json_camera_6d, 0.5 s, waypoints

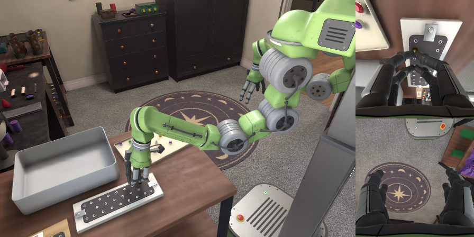R 400 -125 1235, 3 81 59, -76 40 -51, 126, tips 18 -74 147, 18 74 147, -18 74 147, -18 -74 147. L -152 218 827, -21 85 47, 46 52 -72, 0, tips 17 5 146, 18 -8 146, -18 -6 147, -18 5 147. Base. Camera 705, -4 -81 -59
{"right": {"position": [0.400, -0.125, 1.235], "rotation": [0.651, 0.433, -0.624, -0.759, 0.404, -0.511], "gripper": 0.126, "thumb": [0.018, -0.074, 0.147], "index": [0.018, 0.074, 0.147], "middle": [-0.018, 0.074, 0.147], "ring": [-0.018, -0.074, 0.147]}, "left": {"position": [-0.152, 0.218, 0.827], "rotation": [0.863, -0.062, 0.502, 0.457, 0.518, -0.723], "gripper": 0.000, "thumb": [0.017, 0.005, 0.146], "index": [0.018, -0.008, 0.146], "middle": [-0.018, -0.006, 0.147], "ring": [-0.018, 0.005, 0.147]}, "base": [0.000, 0.000, 0.000]}

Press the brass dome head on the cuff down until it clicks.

{"right": {"position": [0.395, -0.125, 1.234], "rotation": [0.651, 0.431, -0.625, -0.758, 0.408, -0.509], "gripper": 0.126, "thumb": [0.018, -0.074, 0.147], "index": [0.018, 0.074, 0.147], "middle": [-0.018, 0.074, 0.147], "ring": [-0.018, -0.074, 0.147]}, "left": {"position": [-0.153, 0.212, 0.826], "rotation": [0.868, -0.081, 0.490, 0.458, 0.510, -0.728], "gripper": 0.000, "thumb": [0.018, 0.011, 0.145], "index": [0.018, -0.009, 0.144], "middle": [-0.018, -0.008, 0.144], "ring": [-0.018, 0.008, 0.144]}, "base": [0.000, 0.000, 0.000]}
